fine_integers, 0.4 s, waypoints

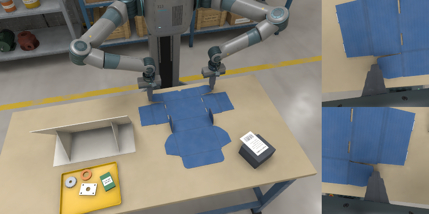R 451 -195 21, 0 -4 -100, 1 -100 4, 0. L 442 196 21, 0 5 -100, 2 -100 -5, 0. Base. Camera 1367 -257 1068, -62 9 -78, 18 98 -4
45074,-19511,2073,30986,214,18,0,44157,19597,2080,-30885,-280,12,0,0,0,0

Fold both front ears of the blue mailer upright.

45001,-14624,6523,31683,256,48,500,44262,14699,6594,-31679,-274,16,0,-2,-1,0
